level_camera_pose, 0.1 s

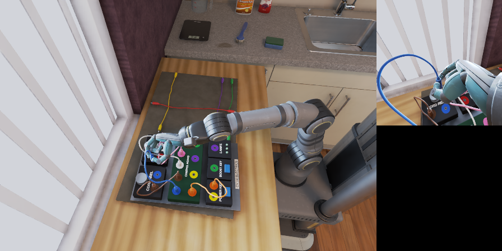R -113 568 313, -56 58 -60, -73 0 68, 1, tips 16 30 90, 16 48 92, 6 38 53. Base. Camera 1623, 0 79 61, 100 1 0
R472642328444558440427500568001t500500500i500500500m500500500 B500500500

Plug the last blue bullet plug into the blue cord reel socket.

R471647328444557440427500568000t501506497i501493496m500499501
